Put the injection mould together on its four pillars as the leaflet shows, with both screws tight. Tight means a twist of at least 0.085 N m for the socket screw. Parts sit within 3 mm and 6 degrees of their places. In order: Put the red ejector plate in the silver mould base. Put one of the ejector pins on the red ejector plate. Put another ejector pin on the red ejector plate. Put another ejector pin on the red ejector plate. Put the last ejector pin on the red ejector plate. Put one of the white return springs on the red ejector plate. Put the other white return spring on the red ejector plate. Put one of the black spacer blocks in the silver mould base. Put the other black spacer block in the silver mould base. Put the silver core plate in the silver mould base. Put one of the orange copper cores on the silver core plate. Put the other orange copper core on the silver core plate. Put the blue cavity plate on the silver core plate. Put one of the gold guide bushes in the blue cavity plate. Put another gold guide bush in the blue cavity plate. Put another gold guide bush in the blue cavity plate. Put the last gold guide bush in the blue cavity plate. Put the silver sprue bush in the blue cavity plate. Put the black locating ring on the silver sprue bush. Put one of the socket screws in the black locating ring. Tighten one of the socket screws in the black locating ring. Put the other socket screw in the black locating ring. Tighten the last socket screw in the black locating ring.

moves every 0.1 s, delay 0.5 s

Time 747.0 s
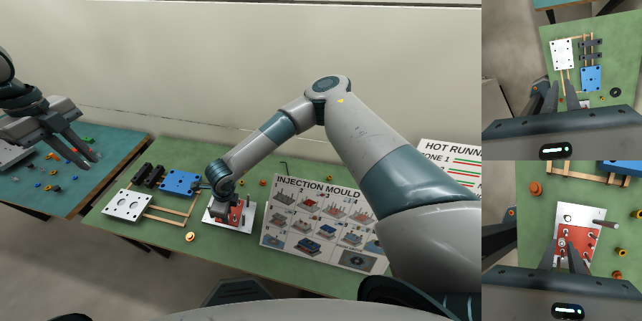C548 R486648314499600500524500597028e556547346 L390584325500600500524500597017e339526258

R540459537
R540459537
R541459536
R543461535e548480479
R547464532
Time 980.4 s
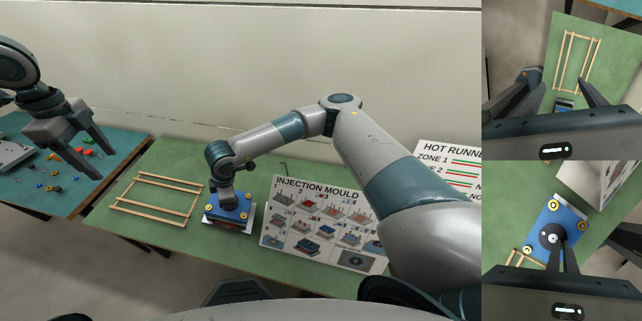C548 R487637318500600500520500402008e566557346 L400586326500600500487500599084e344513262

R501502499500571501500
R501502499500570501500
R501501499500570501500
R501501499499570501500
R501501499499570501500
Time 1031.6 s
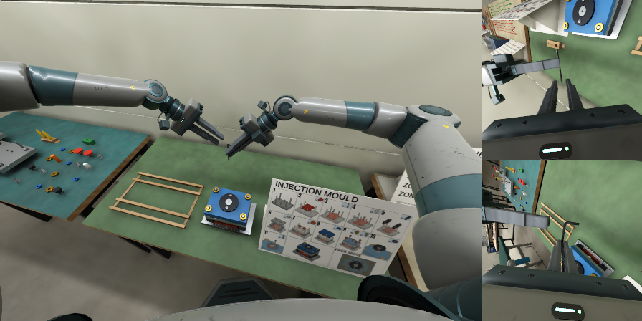C548 R486609360430571494570571507004e612558331 L480603372570571506429570493022e377524311

hold
hold
hold
hold
hold
L499499499e503499502
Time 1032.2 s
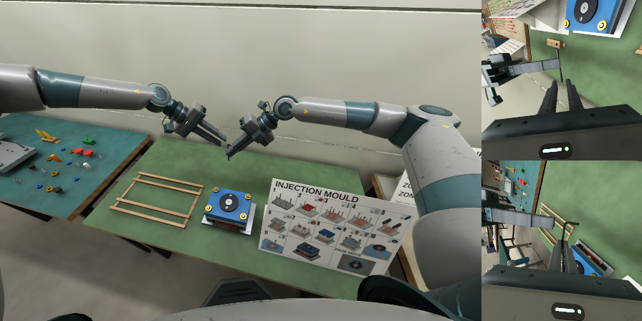C548 R487609360430571494570571507004e612558331 L481604372570571506430571493022e377524312

Le503499502
hold
L500499498
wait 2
L503503498
L507507499
L512512499500500501500
L514513500
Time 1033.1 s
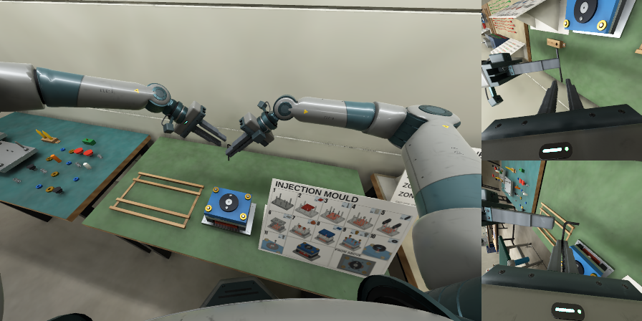C548 R487609360430571494570571507004e612558331 L481604372570571506430571493022e378523312

L514512500
L511510500
L507506499
hold
hold
hold
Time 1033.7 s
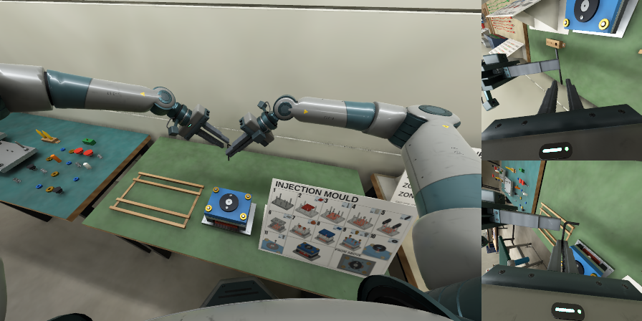C548 R487609360430571494570571507004e612558331 L484607372570571506429570493022e380525314

L500499499500500500478
hold
hold
hold
hold
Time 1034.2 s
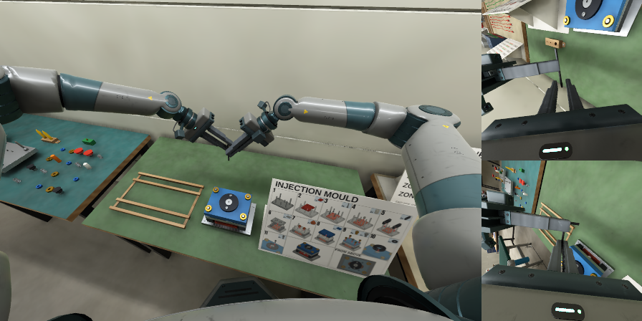C548 R487609360430571494570571507004e612558331 L487610372570571506429570493022e383526316

hold
R500498498500500500518
hold
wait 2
R502497499
R507492500
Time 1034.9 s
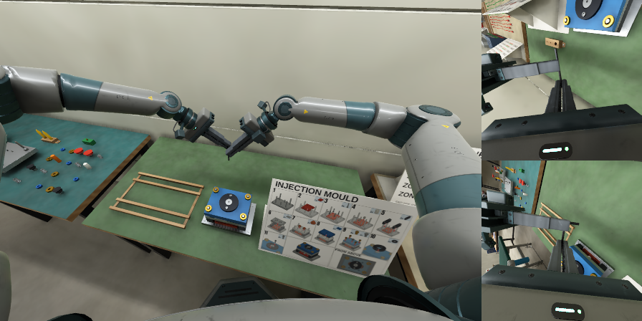C548 R487609360430571494571571507004e612557331 L487610372570571506429570493004e383526316

R516486501
R526479501 L500499498
R538478502 L501500494500500502500
R550481503 L501501487500500506500
R558487503e537497472 L503504473499500513500
R563489504e538497469 L505508456498500521500
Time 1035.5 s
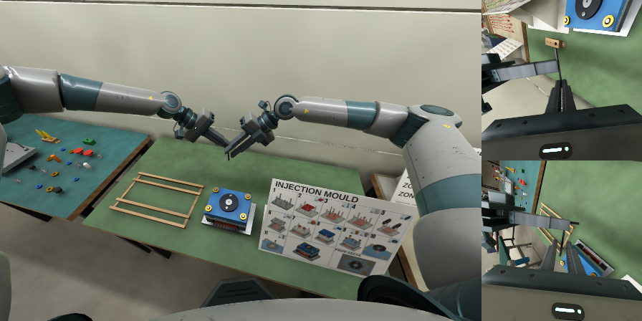C548 R487608360430571494570571507022e613557330 L487610372570571506429570493004e383526316

R563490504e534496470 L506511442497500529500
R561490504 L504512435496500533500e601412496
R552492503 L501512433496500536500e610426492
R539494502 L500512433495500536500e609446489
R522497501 L498516440496500533500e596471492
